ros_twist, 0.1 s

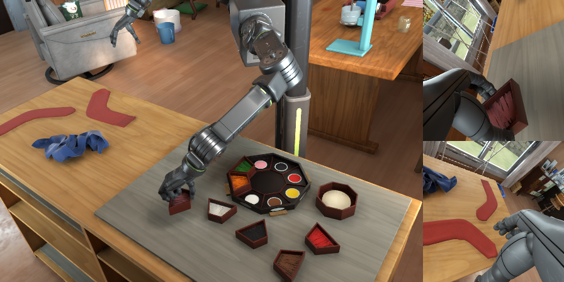R 565 -59 1135, 0 0 -100, 100 0 0, 81, tips 13 -10 103, 18 89 104, 3 90 105, -11 90 102, -24 88 86. L 392 667 952, 0 2 -100, -99 12 0, 52, tips 13 -6 105, 20 -71 105, 6 -71 105, -8 -33 50, -18 -33 45. Base. Camera 312 1418 1681, -3 -80 -59, -99 10 -9

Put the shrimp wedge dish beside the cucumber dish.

right_twist: {linear: {x: -0.003, y: -0.002, z: 0.002}, angular: {x: 0.00, y: 0.00, z: 0.00}}
right_gripper: {position: 0.081}
right_thumb: {thumb_x: 0.000, thumb_y: 0.000, thumb_z: 0.000}
right_index: {index_x: 0.000, index_y: 0.000, index_z: 0.000}
right_middle: {middle_x: 0.000, middle_y: 0.000, middle_z: 0.000}
right_ring: {ring_x: 0.000, ring_y: 0.000, ring_z: 0.000}
right_little: {little_x: 0.000, little_y: 0.000, little_z: 0.000}
left_twist: {linear: {x: -0.228, y: -0.151, z: 0.003}, angular: {x: -0.05, y: 0.00, z: -1.21}}
left_gripper: {position: 0.037}
left_thumb: {thumb_x: 0.000, thumb_y: 0.000, thumb_z: 0.000}
left_index: {index_x: 0.000, index_y: 0.000, index_z: 0.000}
left_middle: {middle_x: 0.000, middle_y: 0.000, middle_z: 0.000}
left_ring: {ring_x: 0.001, ring_y: -0.009, ring_z: -0.016}
left_little: {little_x: -0.004, little_y: -0.011, little_z: -0.005}
cmd_vel: {linear: {x: 0.000, y: 0.000}, angular: {z: 0.00}}
